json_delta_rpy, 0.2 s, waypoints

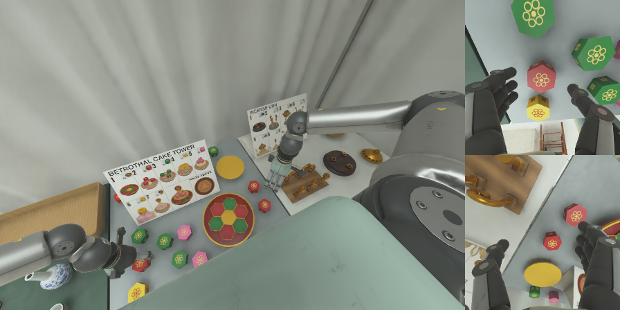R 365 -369 155, 1 0 -100, -59 81 -1, 113, tips 0 -67 146, 23 64 147, 0 64 147, -23 64 147. L 317 281 72, 0 0 -100, -19 -98 0, 83, tips 0 52 145, 23 -49 146, 0 -49 146, -23 -49 146. Base. Camera 120 -33 788, 56 -26 -79, -42 -91 0

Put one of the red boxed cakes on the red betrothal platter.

{"right": {"position": {"x": 30.2, "y": 38.1, "z": -26.9}, "rotation": {"roll": 0.0, "pitch": 0.1, "yaw": 19.5}, "grip": 0.76, "thumb": {"thumb_x": 0.0, "thumb_y": 8.0, "thumb_z": 0.0}, "index": {"index_x": 0.0, "index_y": -11.0, "index_z": 0.0}, "middle": {"middle_x": 0.0, "middle_y": -11.0, "middle_z": 0.0}, "ring": {"ring_x": 0.0, "ring_y": -11.0, "ring_z": 0.0}}, "left": {"position": {"x": 0.8, "y": 0.3, "z": -0.5}, "rotation": {"roll": -0.1, "pitch": 0.0, "yaw": 0.0}, "grip": 0.65, "index": {"index_x": 0.0, "index_y": -0.1, "index_z": 0.0}, "middle": {"middle_x": 0.0, "middle_y": -0.2, "middle_z": 0.0}, "ring": {"ring_x": 0.0, "ring_y": -0.1, "ring_z": 0.0}}}
